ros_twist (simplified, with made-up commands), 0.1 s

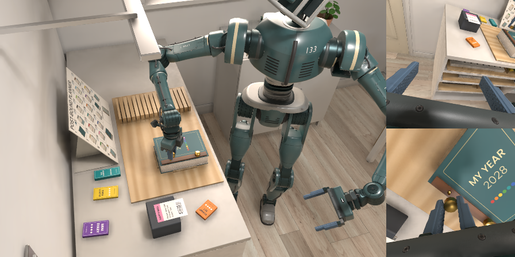R 362 -409 115, 0 -1 -100, -98 18 0, 23. L 548 146 149, 24 -85 -46, -95 -30 7, 110. Base. Camera 1231 -171 1199, -69 -12 -72, -19 98 2

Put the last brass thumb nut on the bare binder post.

right_twist: {linear: {x: -0.003, y: -0.018, z: -0.034}, angular: {x: 0.00, y: 0.00, z: 0.00}}
right_gripper: {position: 0.000}
left_twist: {linear: {x: 0.000, y: 0.000, z: 0.000}, angular: {x: 0.00, y: 0.00, z: 0.00}}
left_gripper: {position: 0.110}
cmd_vel: {linear: {x: 0.000, y: 0.000}, angular: {z: 0.00}}
